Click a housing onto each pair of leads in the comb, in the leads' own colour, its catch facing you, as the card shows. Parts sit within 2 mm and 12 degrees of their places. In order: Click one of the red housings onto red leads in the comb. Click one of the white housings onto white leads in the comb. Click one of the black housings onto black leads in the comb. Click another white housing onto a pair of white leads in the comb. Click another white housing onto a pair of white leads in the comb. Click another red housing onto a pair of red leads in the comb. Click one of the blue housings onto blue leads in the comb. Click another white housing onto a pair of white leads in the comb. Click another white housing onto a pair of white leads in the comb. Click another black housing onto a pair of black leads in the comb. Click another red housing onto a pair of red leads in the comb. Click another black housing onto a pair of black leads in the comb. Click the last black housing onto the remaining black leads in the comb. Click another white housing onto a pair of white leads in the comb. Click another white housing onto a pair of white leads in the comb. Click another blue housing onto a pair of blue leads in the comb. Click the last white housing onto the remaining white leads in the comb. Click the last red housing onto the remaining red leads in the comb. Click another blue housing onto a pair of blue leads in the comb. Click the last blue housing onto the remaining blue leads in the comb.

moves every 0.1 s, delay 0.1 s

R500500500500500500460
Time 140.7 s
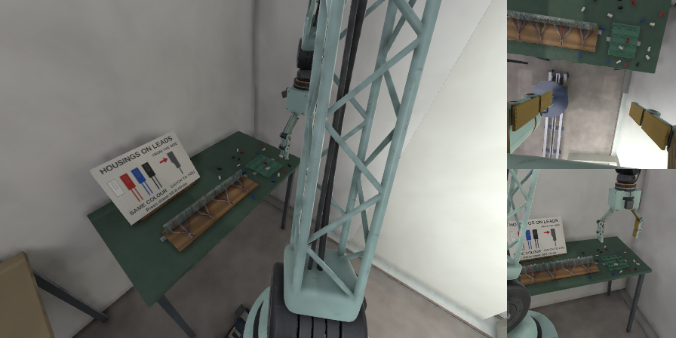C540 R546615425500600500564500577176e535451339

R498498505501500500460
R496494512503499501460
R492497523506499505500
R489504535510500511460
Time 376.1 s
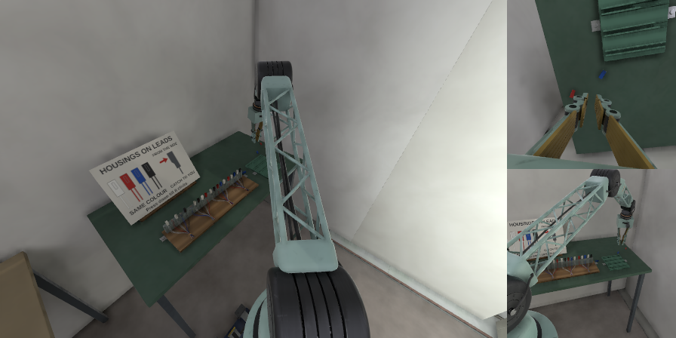C540 R507685553491599514414499448019e518552432

R518513528507515502500
R512513520506510501500
R506510512505505500500
R501505507504502500500
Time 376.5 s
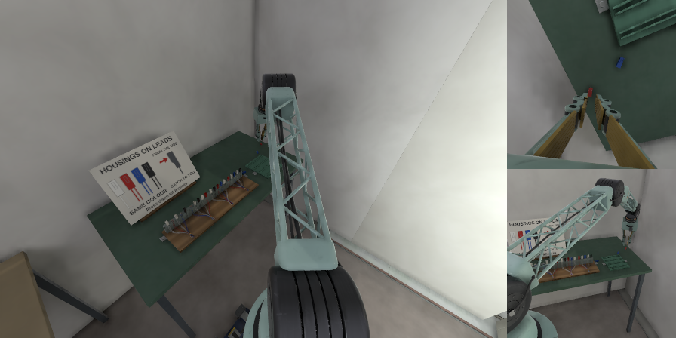C540 R514690563491597522406499466019e523563435

R499503503
hold
R499500500
hold
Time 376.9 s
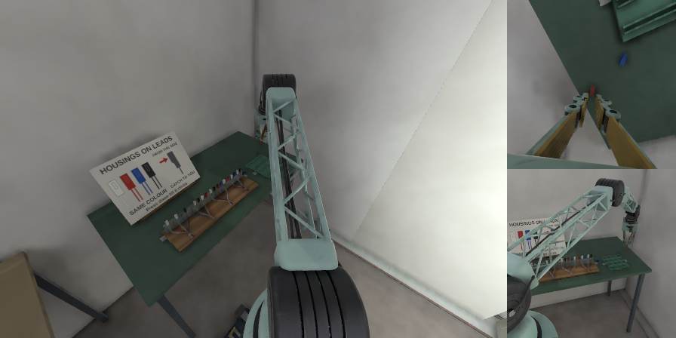C540 R514691565491597524406500467019e524563435

hold
R500505501
R500511501
R500515501
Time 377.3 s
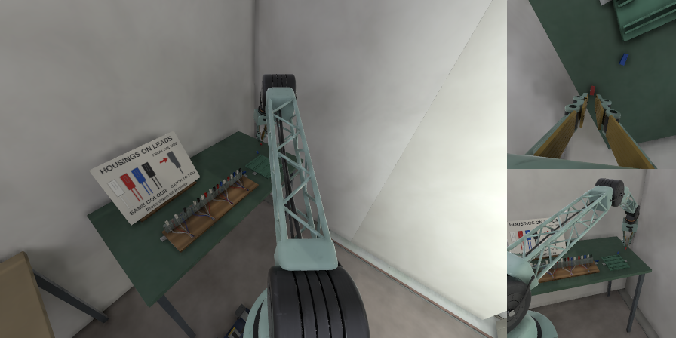C540 R514692565491597525406500467019e523563435

R500513501
R500508500
R500506500
hold
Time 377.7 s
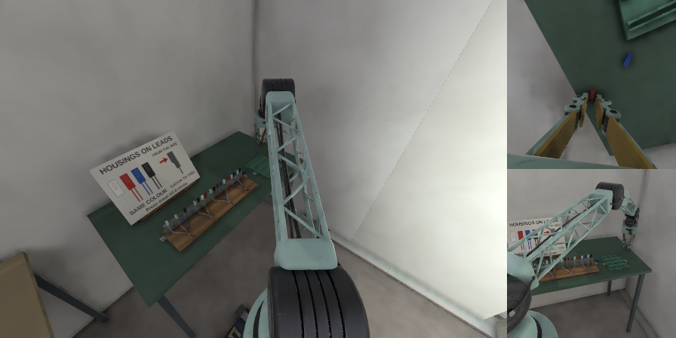C540 R514697565491597525406500467019e523567436

R500502500500500500481
hold
hold
hold
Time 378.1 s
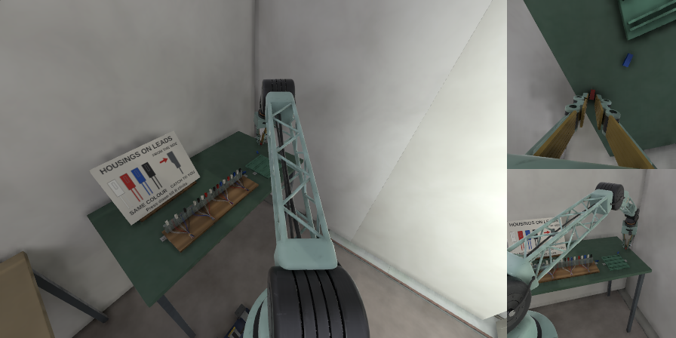C540 R514697565491597525406500467014e523568436

hold
hold
hold
R500497500
R499493499500499500500
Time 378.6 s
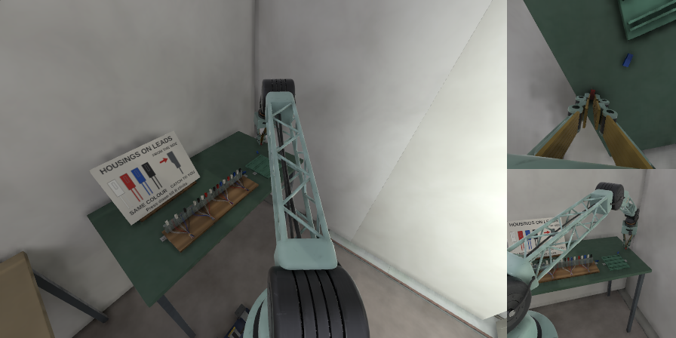C540 R514697565491597525406500467010e523568436

R495486491499495500500
R489482481498490499500
R481482469497482498500
R475486460496475497500
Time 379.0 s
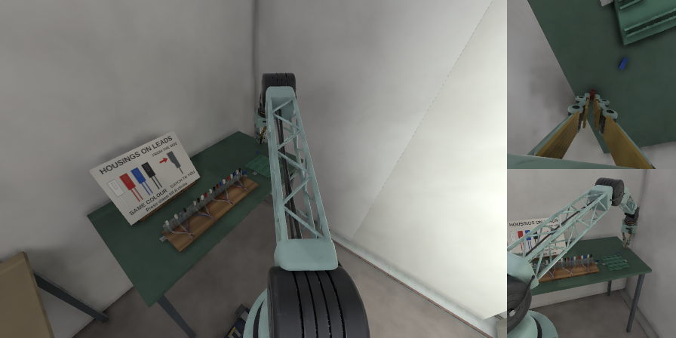C540 R512693561490597524408500460010e523561434

R473492455495471498500
R473494453495470499500
R474496453495470499500
R473498452495470500500
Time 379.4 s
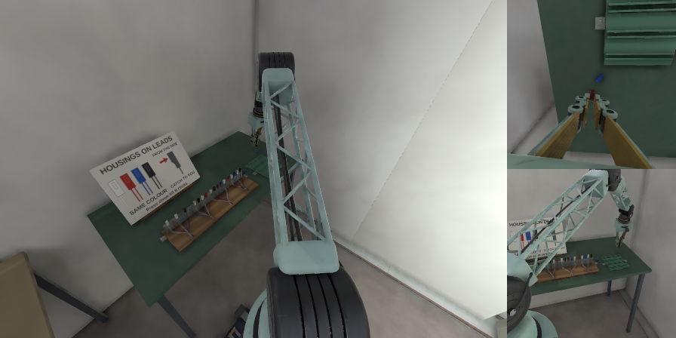C540 R502688544486597518429503429010e518544429

R473499452496470500500
R474501452496470501500
R474501452496470502500
R474502452497470502500
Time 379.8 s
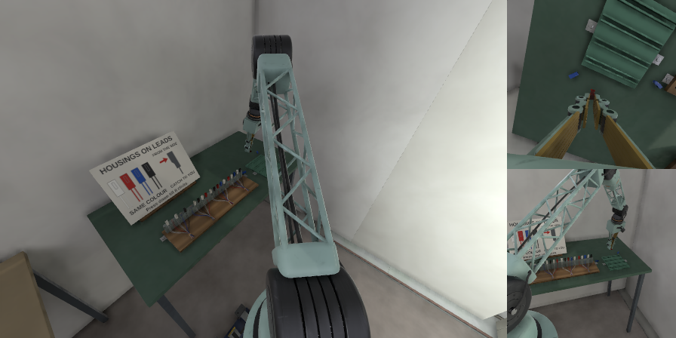C540 R491688525482598509465502407010e514533424

R475504451497470502500
R476506452498470503500
R478508457497473503500
R481510463497476503500
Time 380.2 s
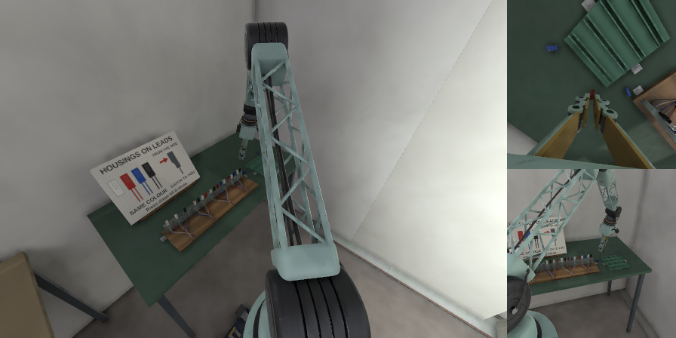C540 R481689505478598500505501400010e509525420

R486511472498482503500
R491513481498487503500
R496513491498493502500
R498512497
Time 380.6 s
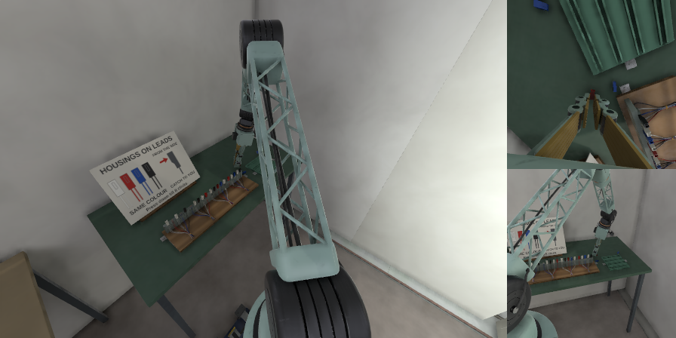C540 R475693493476597493532501405010e506525419

R500509500
R500506501
hold
R500500500501500500510
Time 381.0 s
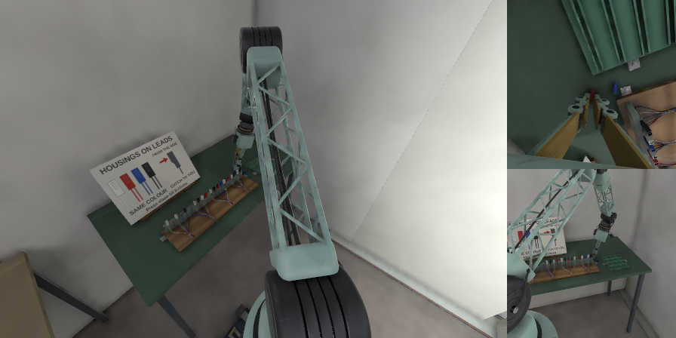C540 R475697492476597491534499406010e506528421

R500500500500500500509
R500500500500500500500
hold
R500500499501500499500
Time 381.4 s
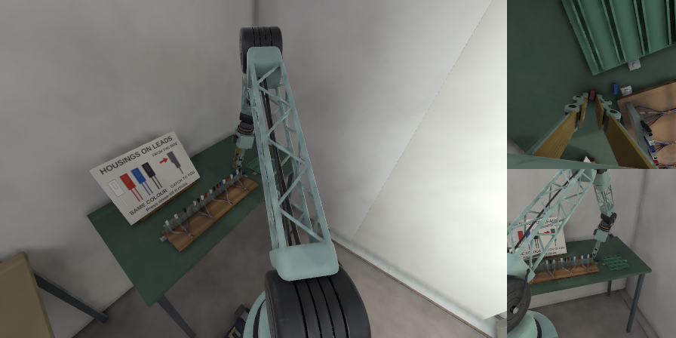C540 R475697492476597491534500406020e506528421

R500501500502500493500
R500501500505500486500
R499501499506500481500
R499500499508500479500
